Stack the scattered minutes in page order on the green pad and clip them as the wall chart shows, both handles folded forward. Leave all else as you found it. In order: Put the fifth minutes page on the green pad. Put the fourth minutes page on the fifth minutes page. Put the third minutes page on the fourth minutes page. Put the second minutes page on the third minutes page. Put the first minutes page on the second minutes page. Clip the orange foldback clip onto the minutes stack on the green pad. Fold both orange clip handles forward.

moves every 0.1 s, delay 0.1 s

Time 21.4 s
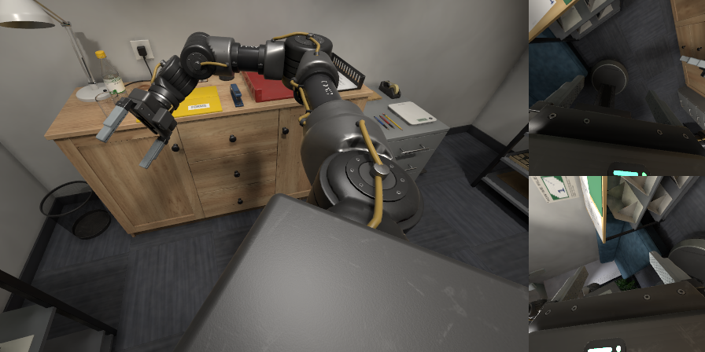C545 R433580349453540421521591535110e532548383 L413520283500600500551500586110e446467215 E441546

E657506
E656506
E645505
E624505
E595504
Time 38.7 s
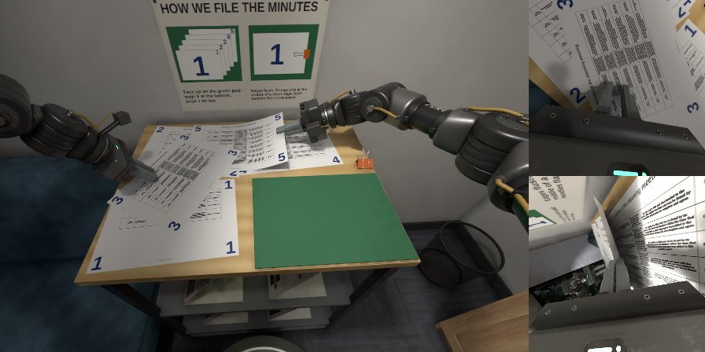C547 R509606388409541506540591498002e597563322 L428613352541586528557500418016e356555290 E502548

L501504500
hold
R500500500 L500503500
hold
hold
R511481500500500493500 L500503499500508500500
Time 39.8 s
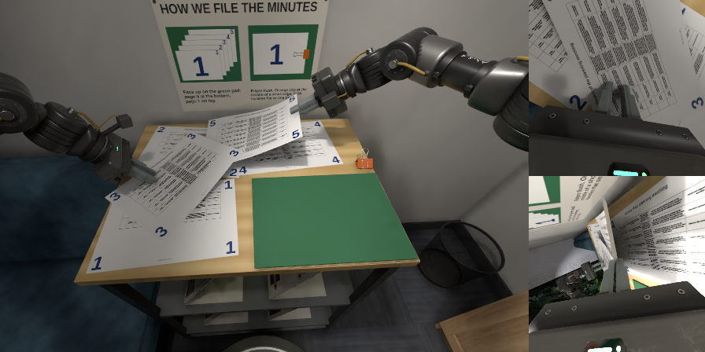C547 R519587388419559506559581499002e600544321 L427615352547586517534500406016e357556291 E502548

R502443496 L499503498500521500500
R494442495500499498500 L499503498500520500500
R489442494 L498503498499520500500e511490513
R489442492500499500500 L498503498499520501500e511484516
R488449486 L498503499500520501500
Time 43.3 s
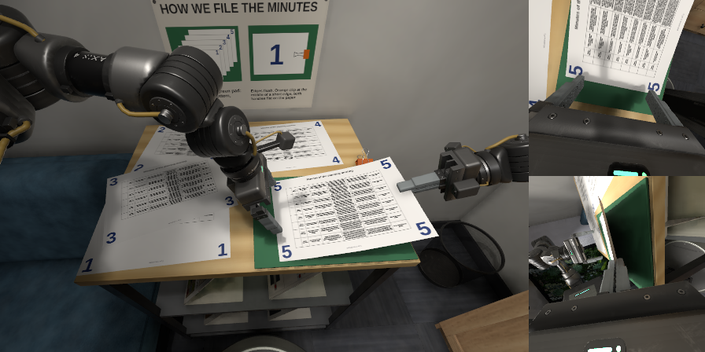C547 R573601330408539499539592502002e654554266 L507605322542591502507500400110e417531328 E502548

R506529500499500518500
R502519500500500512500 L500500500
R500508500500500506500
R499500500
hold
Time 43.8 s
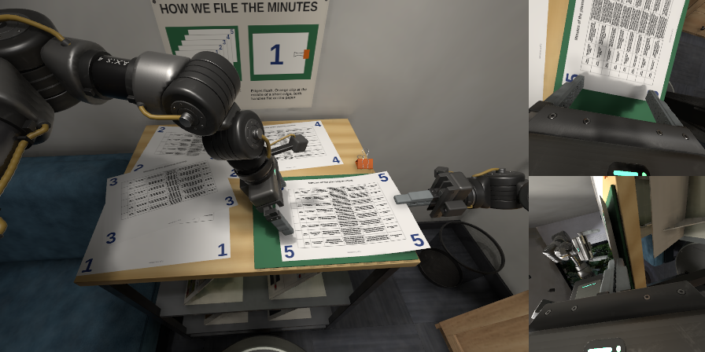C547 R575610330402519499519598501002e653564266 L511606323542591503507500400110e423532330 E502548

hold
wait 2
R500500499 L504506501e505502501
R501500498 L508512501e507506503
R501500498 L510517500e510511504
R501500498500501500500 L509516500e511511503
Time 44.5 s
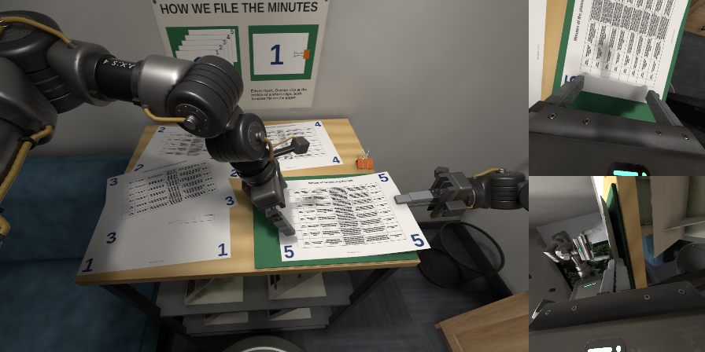C547 R575610330402519499519598501002e653564266 L513608323542591502507500400110e424534330 E502548

L506513500
R500499499500500500516 L502509500
R500498500 L500505500
R499497500
R500496500
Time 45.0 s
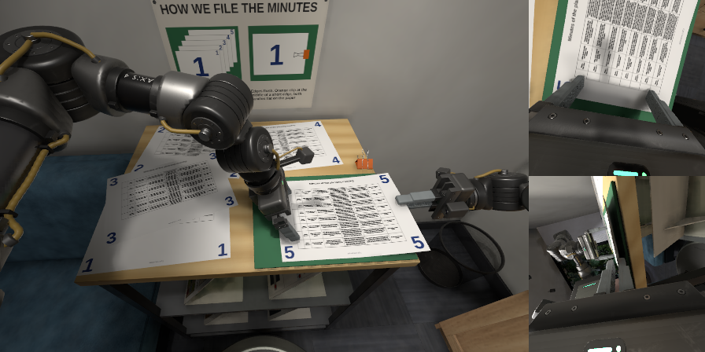C547 R575610329402519500519598501015e654564266 L515614323542591503507500400110e427537331 E502548

R500495500
hold
hold
hold
R517500502
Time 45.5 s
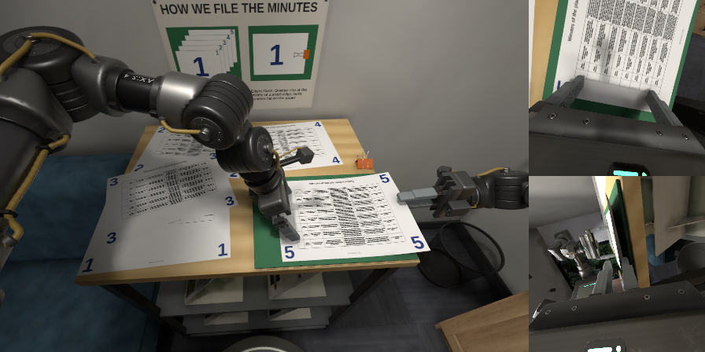C547 R575608329402519499519598501018e654563265 L515613323542591503507500400110e427537331 E502548

R532496503500500500540 L500499500
R527478506500500498540 L501485503
R508459509500499495540 L502470508
R493453515500498494531 L506470522501499498500
R487460523500497494500 L510482536501499496500
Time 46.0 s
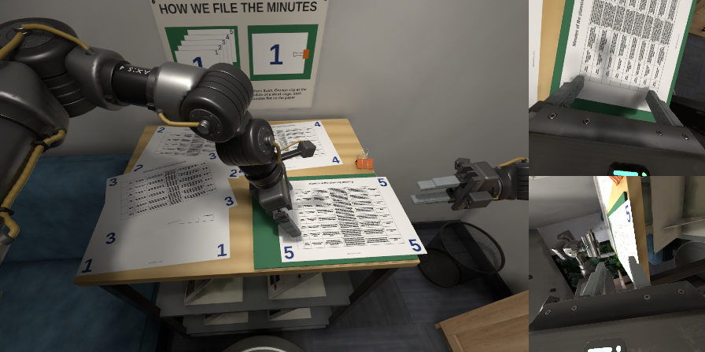C547 R583601331402521499521598501048e654559263 L515608324542591503507500400110e426534330 E502548

R481476535500498495500 L515494549500498495500e503505501
R478489546500498495500 L517499554500498495500e507507502
R475498551500498496500 L517501554500497495500e511507502
R473499552500499496500 L517501553501498495500
R472500552500499496500 L516501553501498495500
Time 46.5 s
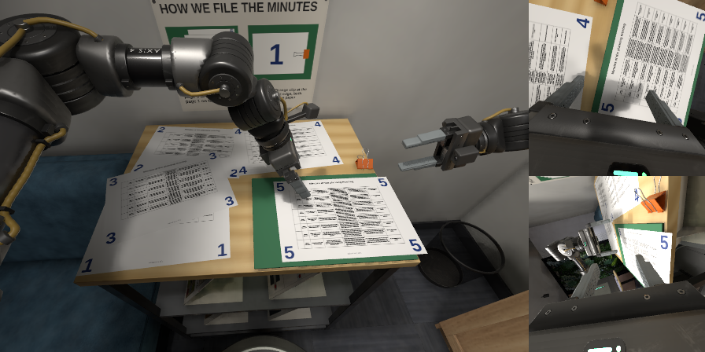C547 R575590348405530496530595502064e647553281 L522604346548588504509499400110e429534331 E502548

R473500553500499495500 L517500553501497495500
R473501554500499495500 L517501554501497495500
R473501553500499495500 L517501553501497495500
R474502550501499495500 L516503550502497495500
R477506544501499496500 L514507544502497496500
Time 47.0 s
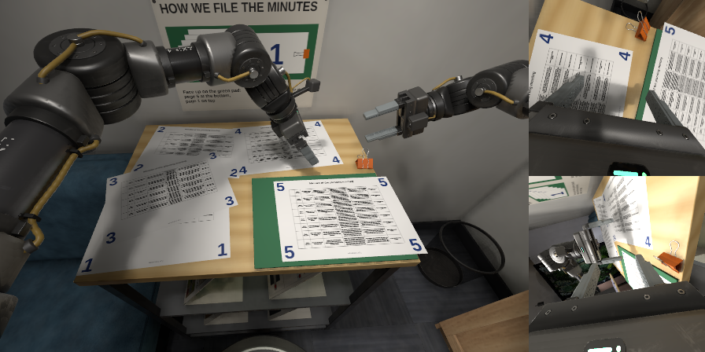C547 R562590374407537493537593502064e624548307 L531604372555583506513499401110e442539331 E502548

R482516531 L510518530501499497500
R488529519500500499500 L506528515
R493539508 L503526505
R496539503 L501516501501499500500
R498526500 L500508500
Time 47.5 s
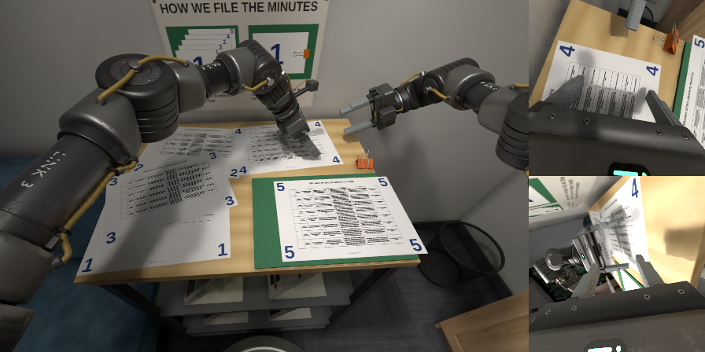C547 R554599388409540492540591503064e603553320 L535613385558581508515499401110e454547330 E502548

R499511499 L500506499
hold
hold
hold
L500503499500500501490
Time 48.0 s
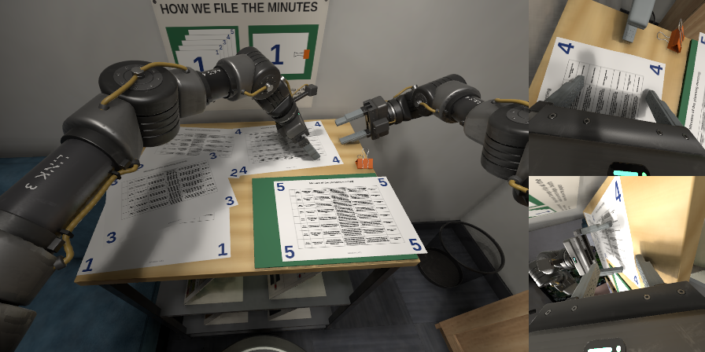C547 R553606388409540492540592503064e602558321 L535614386559581509515500401110e454548331 E502548

L500503499500500501490
L500503499500500501490
L500503500500500500490
hold
hold
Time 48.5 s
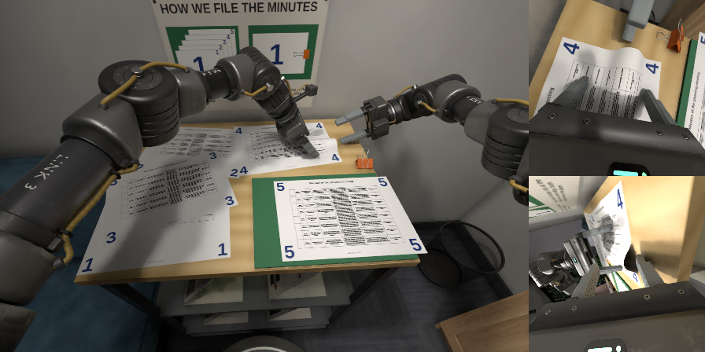C547 R553606388409540492540592503064e602558321 L535614386559581509515500401096e454548331 E502548

hold
hold
R497501494
R493501489
R489500489
R486500495
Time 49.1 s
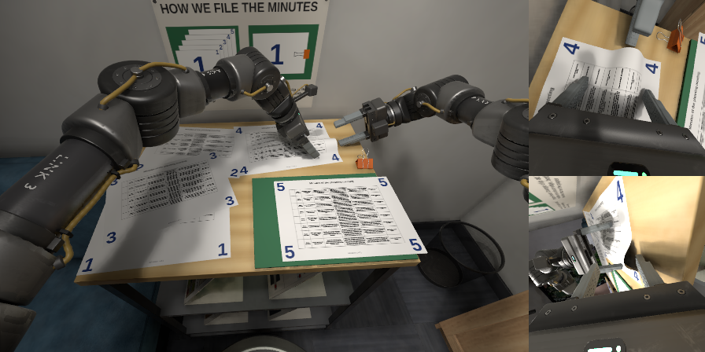C547 R552606385409540492540592503064e605557319 L535614385559580509515500401096e453548331 E502548

R485500498
R485501499
R489500500 L500498500
R493500500500500500460 L498491500500500501514
R496500500500500500460 L488479499e484481502
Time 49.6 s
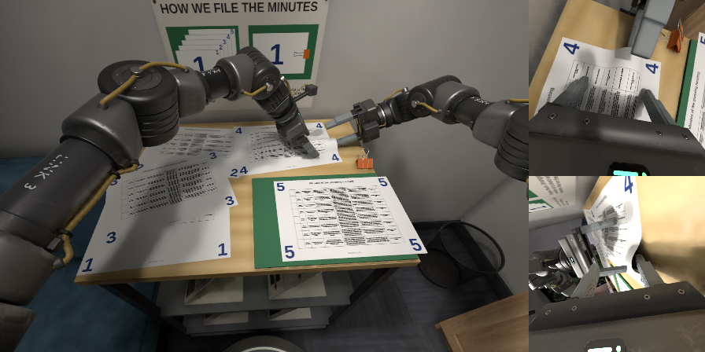C547 R545606384409540492540592503064e606557319 L535614385558581509515500401096e453548331 E502548

R499500499500500500460 L475471496
R499499499 L461470493
R499499500500500499460 L453474492
R499500501500500499464 L447480492
L448485492
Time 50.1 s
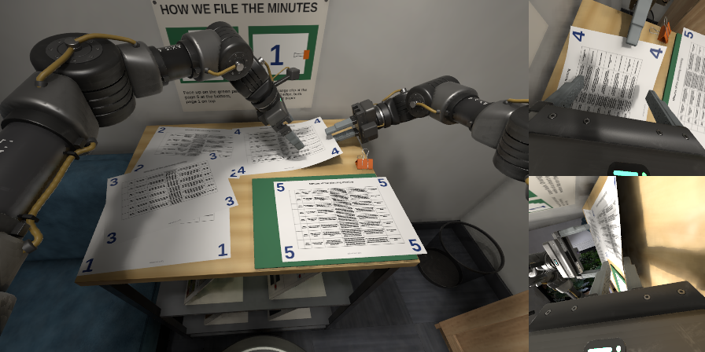C547 R545606384409541492541591503020e606557319 L519602383558581510516500401110e437540332 E502548

L465492494
L485497497
hold
R502500500
hold
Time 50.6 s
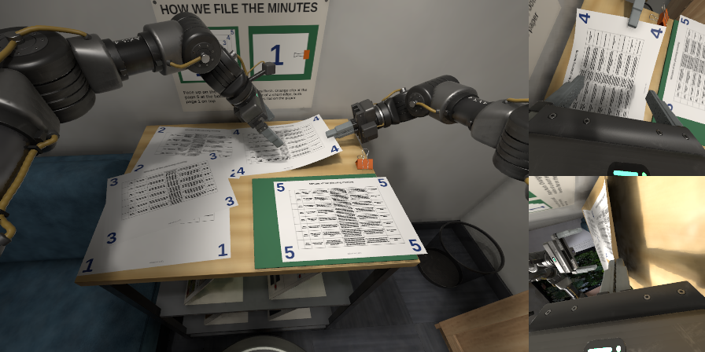C547 R544606384409541492541591503002e606557319 L508599381558581509515500401110e422537331 E502548

hold
hold
hold
R497480499502500494500 L483499496
R493459499504500487500 L465498492500501501500e468494493
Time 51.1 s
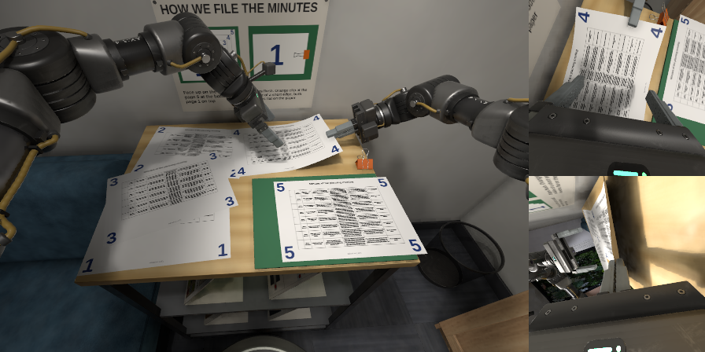C547 R545606384409541492541591503002e606557319 L508599381558581509515500401110e422537331 E502548

R491443498505500482500 L452497489500501502500e459493490
R489443496504499482500 L452496488e462494489
R490443496503500486500 L454497490499501502500e463495488
R490444496502500492500 L456499490499501502500e463495486
R489443495 L456498490e465495485
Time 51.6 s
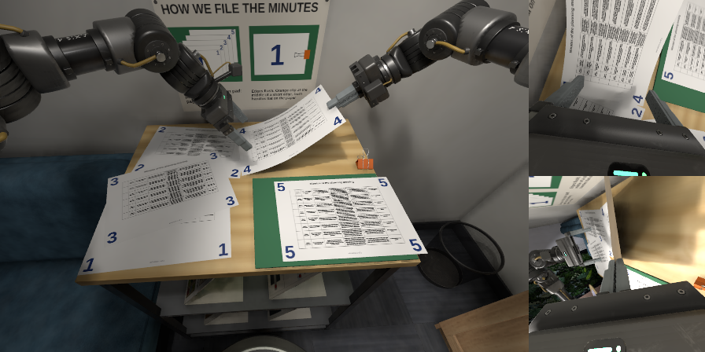C547 R540580383422563496563578509002e606532317 L486598376556583508514500401110e405535326 E502548

R487442493500500499500 L455498489500501502500
R485441491500501500500 L453497489
R485445490 L454498489499501502500
R485452485500501500500 L454497490499501502500
R483460479 L455498490
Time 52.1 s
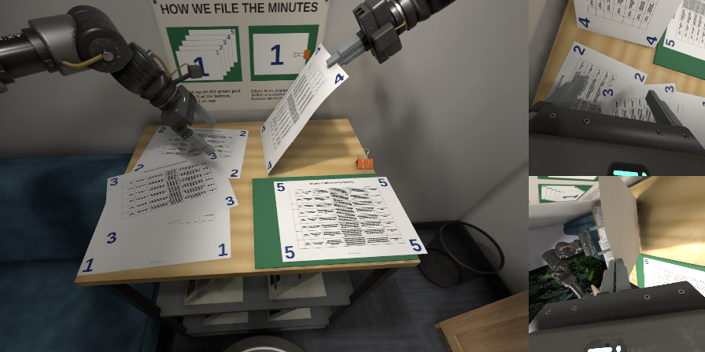C547 R534552379423564497564577508002e602516313 L464597371554584507513500401110e388533318 E502548

R481472469500501500500 L456498489500501502500
R479481461500501500500 L458498487500501502500e476494480
R478491453499502500500 L463498484500501502500
R477497448 L470499481500501502500
R476500446500501500500e525510489 L478500475499501503500
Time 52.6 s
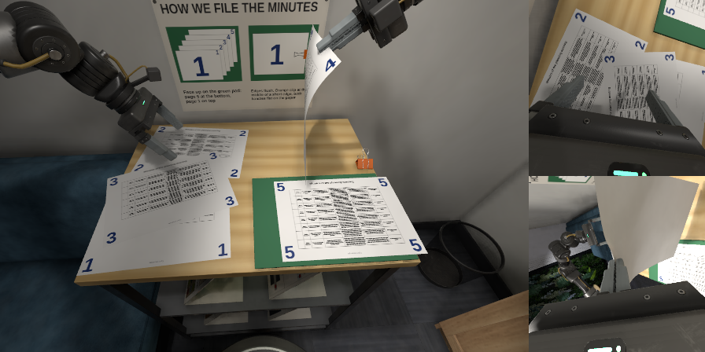C547 R524541362424564499564576506002e610512307 L443596365552585506511501401110e375531308 E502548

R475500445500501500500e520507490 L486500470499501503500
R474500444e515505492 L494500464499502503500
R474500444499501501500e509504495 L501501459500502503500
R474501445500501500500 L507501456500502503500
R477501447500501500500 L509501455499501503500
